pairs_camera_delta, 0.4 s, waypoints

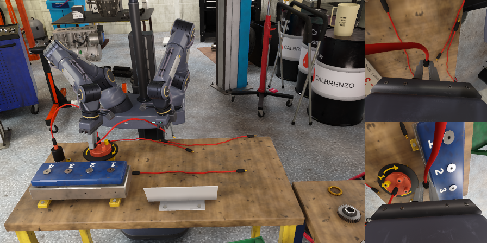R -366 94 1280, -6 91 41, -22 38 -90, 13. L -53 50 1358, 19 77 61, 26 -64 72, 13. Base. Camera 865, -5 -87 -49

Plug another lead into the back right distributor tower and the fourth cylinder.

R: position x=-75 y=+9 z=-36 rotation rx=-5.0 ry=+15.7 rz=-14.5 grip=-13 | L: position x=-145 y=-44 z=-30 rotation rx=+7.7 ry=-1.7 rz=+22.4 grip=-13 | base forward=+0 left=+0 turn_left=+0.0
